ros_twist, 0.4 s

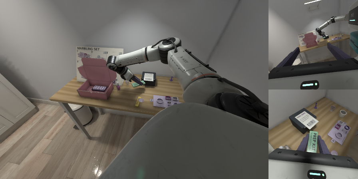R 454 -534 86, -30 -63 -72, -90 43 0, 39. L 358 283 262, 39 -92 -7, -92 -38 -10, 128. Base. Head -51 40. Camera 124 -66 492, 49 -59 -64, -77 -63 0

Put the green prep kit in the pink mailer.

right_twist: {linear: {x: 0.038, y: 0.098, z: 0.108}, angular: {x: 0.00, y: -0.01, z: 0.88}}
right_gripper: {position: 0.000}
left_twist: {linear: {x: 0.000, y: 0.000, z: 0.000}, angular: {x: 0.00, y: 0.00, z: 0.00}}
left_gripper: {position: 0.128}
cmd_vel: {linear: {x: 0.000, y: 0.000}, angular: {z: 0.000}}
head: {pan: 0.00, tilt: 0.00}
